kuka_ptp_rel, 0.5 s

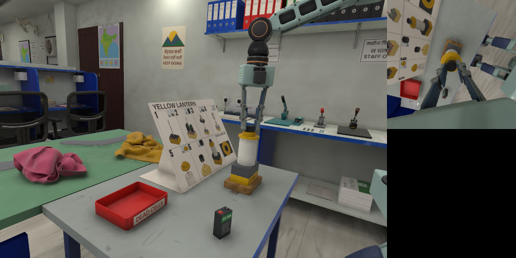R joints 15 11 19 102 -4 67 -114, 467 8 216, 0 -1 -100, -88 -48 0, 29. Torso joints 280. Base. Camera 317 721 337, 44 -88 -21, -89 -46 6

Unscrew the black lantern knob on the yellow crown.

PTP_REL {A1 3.49, A2 0.14, A3 4.01, A4 0.00, A5 -0.89, A6 0.13, A7 -38.48}
GRIP(39.7)
